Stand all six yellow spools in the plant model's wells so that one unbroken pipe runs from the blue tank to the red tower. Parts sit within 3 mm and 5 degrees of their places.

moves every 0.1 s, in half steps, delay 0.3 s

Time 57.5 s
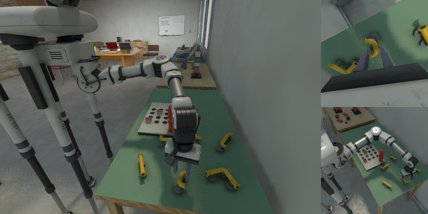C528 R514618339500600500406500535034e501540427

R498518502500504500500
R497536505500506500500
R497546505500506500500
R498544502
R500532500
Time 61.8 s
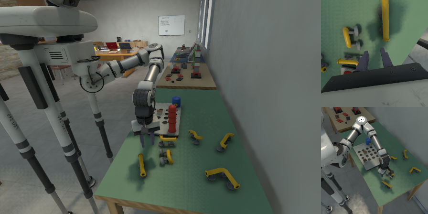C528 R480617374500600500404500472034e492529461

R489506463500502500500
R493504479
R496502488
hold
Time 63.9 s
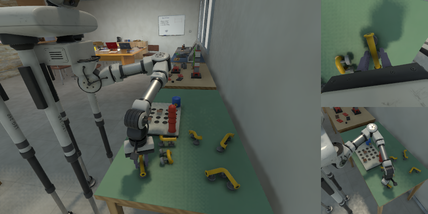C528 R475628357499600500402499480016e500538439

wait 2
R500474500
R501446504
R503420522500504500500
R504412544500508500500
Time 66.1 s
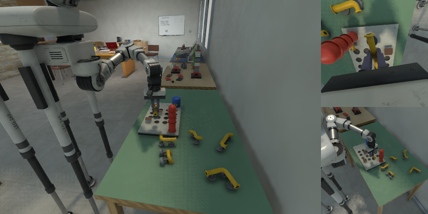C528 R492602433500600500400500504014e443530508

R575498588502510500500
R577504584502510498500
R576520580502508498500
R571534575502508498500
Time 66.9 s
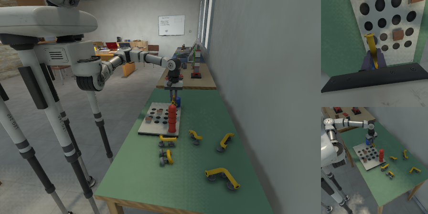C528 R519608468499600500401499517014e441539511

R500520500
R500510498
hold
hold
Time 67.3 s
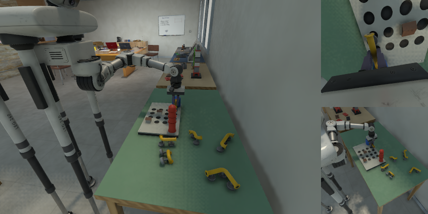C528 R521616469500600501402500519014e442542511

hold
R497508496
R493520493
R495528493
R498530498
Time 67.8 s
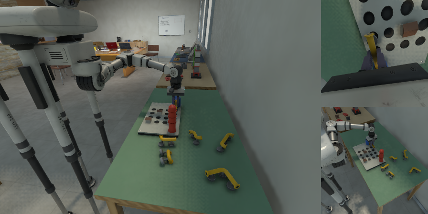C528 R521618469500600501402500518014e443543511

R500528500
R500524502
R500514500
R500508500
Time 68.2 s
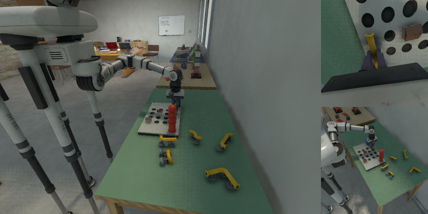C528 R520624468500600501402500519014e443546511

hold
hold
R500506500500500500512
hold
hold
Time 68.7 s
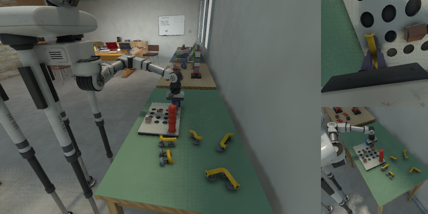C528 R520625468500600500402500519014e443547511

hold
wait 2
R500486498
R500460498
R509444479500496500500e509478495
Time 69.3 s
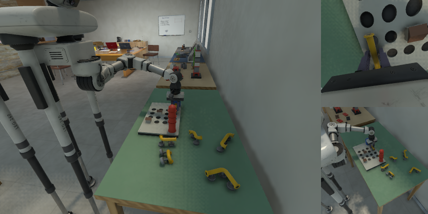C528 R520626468500600500402500519026e443547511

R524446442500490500500
R538464410500484500507
R544480395500482500500
R545490391498482500500
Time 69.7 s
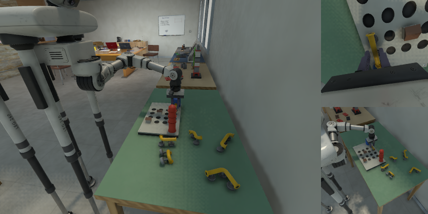C528 R521618465500600500401500517026e446543509

R545494389498482500500
R543496389498480500500
R541496387500480500500
R534496386500486498500
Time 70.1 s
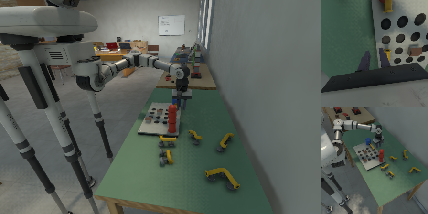C528 R529614447500600500400500506027e459542503

R526496383500492498500
R519502390
R514508403498500500500
R511518432
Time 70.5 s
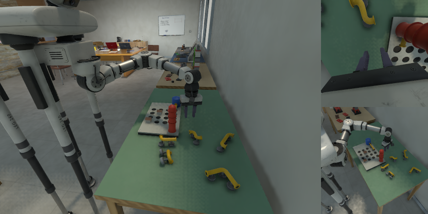C528 R538613424500600500400500493033e476542489

R503526467
R501526492
R500518502
R500508502
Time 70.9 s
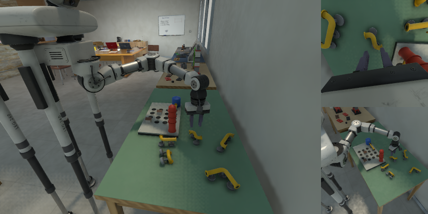C528 R541615404500600500400500492033e487544475

hold
R500500500
hold
hold
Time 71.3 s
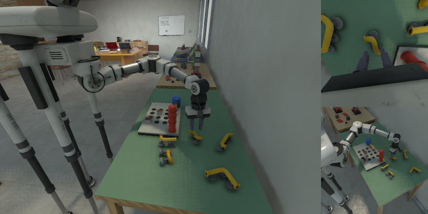C528 R541619404500600500400500492033e487545475

R497518492
R496534486502502500500
R496542488
R499538496
R500528500
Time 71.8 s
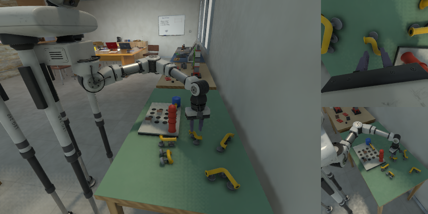C528 R540622402500600500400500492033e488547474

R500518500
Re499514504
hold
hold
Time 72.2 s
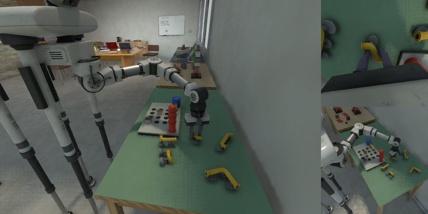C528 R540628402500600501400500493033e489549473

R500502500500500500466
hold
hold
hold
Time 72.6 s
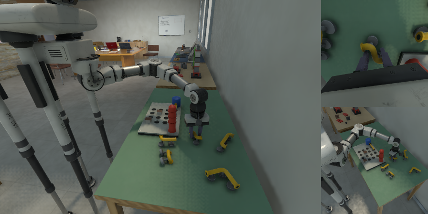C528 R540628402500600500400500493033e489551473

hold
hold
hold
hold
